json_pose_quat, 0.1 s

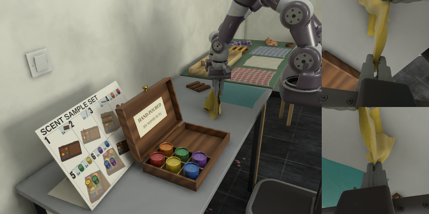R 446 83 146, 1 1 -100, 86 51 1, 3. L 391 178 147, 1 -1 -100, -86 -51 -1, 10. Base. Camera -5 1253 650, 50 -74 -45, -85 -53 -6
{"right": {"position": [0.446, 0.083, 0.146], "rotation": [0.003, 0.496, 0.868, 0.004], "gripper": 0.003}, "left": {"position": [0.391, 0.178, 0.147], "rotation": [0.000, -0.868, 0.497, -0.005], "gripper": 0.010}, "base": [0.000, 0.000, 0.000]}

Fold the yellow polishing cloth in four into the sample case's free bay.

{"right": {"position": [0.443, 0.082, 0.166], "rotation": [0.001, 0.551, 0.835, -0.001], "gripper": 0.005}, "left": {"position": [0.400, 0.182, 0.167], "rotation": [-0.001, -0.834, 0.551, -0.006], "gripper": 0.005}}
